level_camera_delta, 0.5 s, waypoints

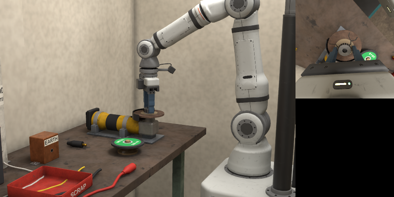R 4 352 1540, 0 100 0, 28 0 -96, 48. Camera 1313, 0 20 98, 100 0 0

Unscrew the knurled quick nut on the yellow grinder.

R500500500500526500482
